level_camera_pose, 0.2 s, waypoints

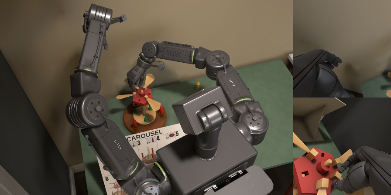R -121 1220 955, -7 100 -2, -77 -7 -64, 8, tips 13 24 105, 13 54 105, 5 36 62, -8 34 56, -18 32 50. L -220 852 896, 0 100 0, 48 0 -88, 81, tips 13 10 103, 18 -89 104, 3 -90 105, -11 -90 102, -24 -88 86. Base. Camera 1439, -5 80 59, 100 6 0
R470805489493600498423493436008t500500500i500500500m500500500r500500500l500500500 L445713474500600500548500412081t500500500i500500500m500500500r500500500l500500500 B500500500

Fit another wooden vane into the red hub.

R477796489493600498423493436012t500498500i500502500
